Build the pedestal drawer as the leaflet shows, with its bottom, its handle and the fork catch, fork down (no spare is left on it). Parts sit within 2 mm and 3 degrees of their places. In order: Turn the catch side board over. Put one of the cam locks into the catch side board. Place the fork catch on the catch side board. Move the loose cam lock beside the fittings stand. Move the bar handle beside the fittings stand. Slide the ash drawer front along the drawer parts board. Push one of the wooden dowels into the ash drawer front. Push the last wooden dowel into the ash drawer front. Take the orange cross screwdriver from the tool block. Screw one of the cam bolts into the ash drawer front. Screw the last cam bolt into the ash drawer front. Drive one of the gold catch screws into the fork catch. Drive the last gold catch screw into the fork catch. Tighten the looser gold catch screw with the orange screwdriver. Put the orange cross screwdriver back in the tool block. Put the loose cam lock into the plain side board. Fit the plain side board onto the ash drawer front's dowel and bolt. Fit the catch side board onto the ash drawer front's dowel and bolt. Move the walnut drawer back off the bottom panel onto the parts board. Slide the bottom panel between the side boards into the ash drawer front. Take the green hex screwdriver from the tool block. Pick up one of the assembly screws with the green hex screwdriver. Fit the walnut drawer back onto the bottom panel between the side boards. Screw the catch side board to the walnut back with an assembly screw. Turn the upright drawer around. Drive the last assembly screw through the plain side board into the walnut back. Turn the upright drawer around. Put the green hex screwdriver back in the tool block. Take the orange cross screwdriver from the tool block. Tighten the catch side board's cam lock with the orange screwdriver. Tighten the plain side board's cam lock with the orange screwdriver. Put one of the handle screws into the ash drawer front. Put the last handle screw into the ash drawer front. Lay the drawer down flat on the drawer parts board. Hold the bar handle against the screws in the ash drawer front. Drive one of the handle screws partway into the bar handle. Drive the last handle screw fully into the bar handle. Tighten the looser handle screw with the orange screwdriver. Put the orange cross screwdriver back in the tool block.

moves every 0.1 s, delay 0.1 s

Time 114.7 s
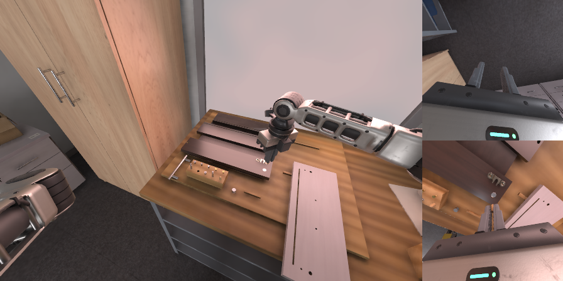C542 R556608345500600502594499535006e604551290 L364616247500600500424500435037e424566287

R554501500501501499500
R554500500
R553501500
R547504501
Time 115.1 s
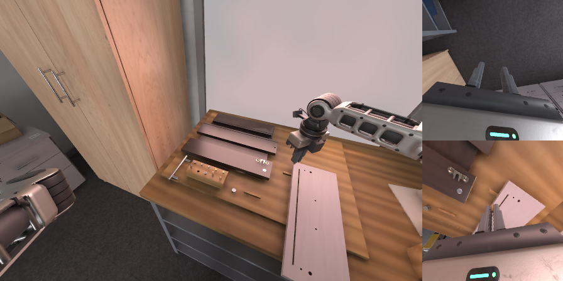C542 R583608345502600503594497535006e616547278 L364617247500600500424500435037e424566286

R539507501
R524512501
R511516501
R503514500
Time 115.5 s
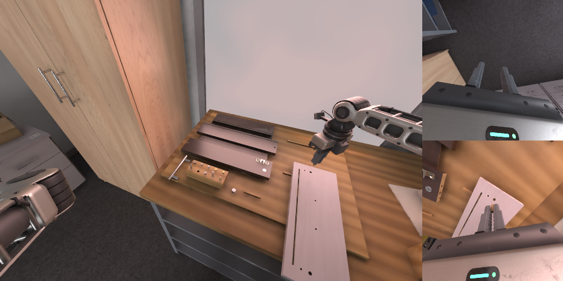C542 R597612345502600503594497535006e618547275 L364617247500600500424500435037e424566287

R501510500501500500500
R500505500
hold
hold
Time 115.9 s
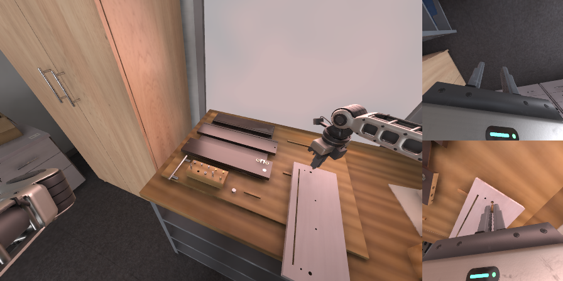C542 R598616345502600504594497535006e617548275 L364617247500600500424500435037e424566286

R500502500
R500504500
R499507499
R499508499
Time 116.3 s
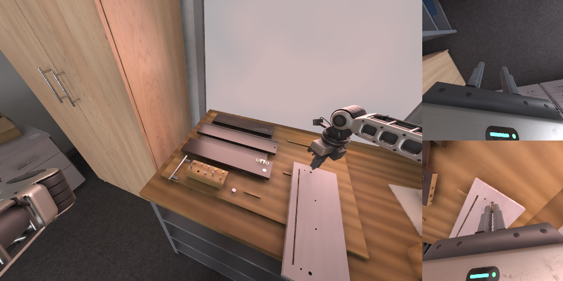C542 R597618345502600504594497535006e617549275 L364617247500600500424500435037e424566286

R500507500
R500506500
R499504500
R500503500
